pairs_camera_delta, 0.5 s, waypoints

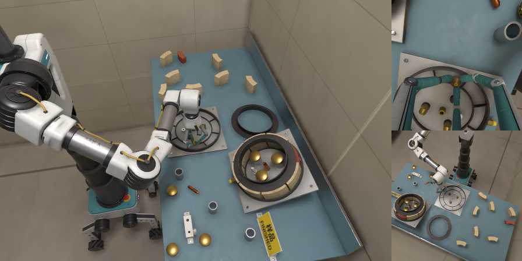R -9 59 1249, 4 62 78, -99 -8 11, 18, tips 0 -17 198, 12 7 199, -14 8 199. Base. Camera 1086, -4 -62 -78

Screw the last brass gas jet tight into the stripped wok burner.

position x=-16 y=-40 z=+36 rotation rx=-1.8 ry=-29.1 rz=-36.1 grip=-15 thumb thumb_x=+0 thumb_y=+6 thumb_z=-2 index index_x=-9 index_y=-6 index_z=-3 middle middle_x=+9 middle_y=-5 middle_z=-3
